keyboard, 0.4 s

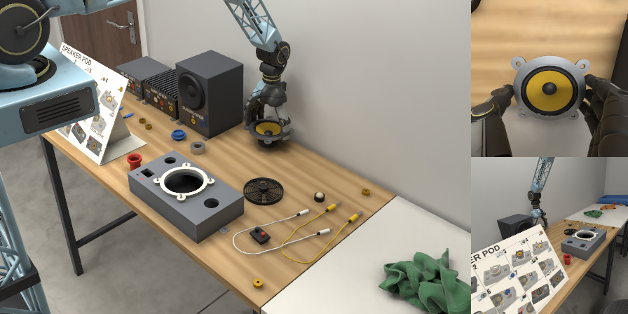R 119 926 1497, -1 100 -1, -63 0 77, 135, tips 0 -80 177, 30 73 179, 0 78 178, -30 73 179. Base. Camera 996, 0 58 82, 100 0 0

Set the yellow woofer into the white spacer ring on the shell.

> a38 r49 s45 q1 x14
